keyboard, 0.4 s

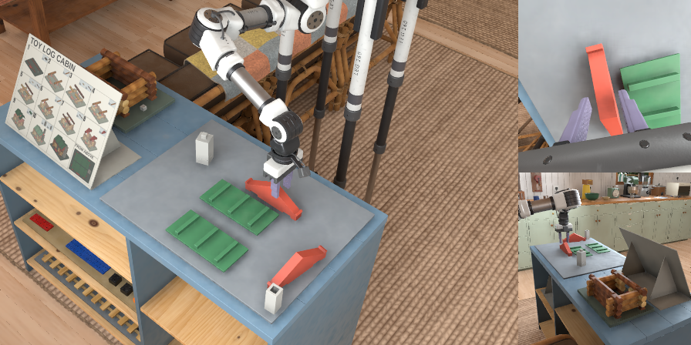R 123 1276 1245, 1 100 1, -65 2 -76, 40. Base. Camera 1360, 3 70 71, 100 -5 0

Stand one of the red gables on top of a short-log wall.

> f18
